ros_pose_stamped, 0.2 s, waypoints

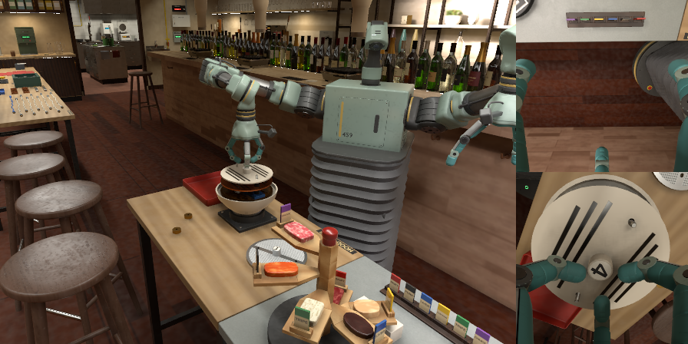R 379 -299 981, 0 0 -100, 89 -45 0, 36, tips 0 -26 133, 22 13 133, -23 13 133. L 527 364 1141, 0 0 -100, 0 -100 0, 142, tips 0 82 147, 71 -41 147, -71 -41 147. Base. Camera 1375 260 1411, -82 -43 -37, -46 89 0
right_pose: {position: {x: 0.3789, y: -0.2985, z: 0.9809}, orientation: {x: 0.851, y: 0.525, z: -0.002, w: 0.001}}
right_gripper: {position: 0.0365}
right_thumb: {thumb_x: 0.0000, thumb_y: -0.0264, thumb_z: 0.1327}
right_index: {index_x: 0.0225, index_y: 0.0134, index_z: 0.1329}
right_middle: {middle_x: -0.0226, middle_y: 0.0131, middle_z: 0.1330}
left_pose: {position: {x: 0.5267, y: 0.3639, z: 1.1407}, orientation: {x: 1.000, y: 0.000, z: -0.001, w: 0.001}}
left_gripper: {position: 0.1421}
left_thumb: {thumb_x: 0.0000, thumb_y: 0.0820, thumb_z: 0.1466}
left_index: {index_x: 0.0711, index_y: -0.0410, index_z: 0.1465}
left_middle: {middle_x: -0.0711, middle_y: -0.0410, middle_z: 0.1465}
base: {forward: 0.0000, left: 0.0000, turn_left: 0.000}

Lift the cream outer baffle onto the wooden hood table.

right_pose: {position: {x: 0.3792, y: -0.2990, z: 0.9546}, orientation: {x: 0.851, y: 0.526, z: -0.001, w: -0.001}}
right_index: {index_x: 0.0226, index_y: 0.0127, index_z: 0.1330}
right_middle: {middle_x: -0.0228, middle_y: 0.0134, middle_z: 0.1331}
left_pose: {position: {x: 0.5266, y: 0.3637, z: 1.1408}, orientation: {x: 1.000, y: 0.000, z: -0.001, w: 0.000}}
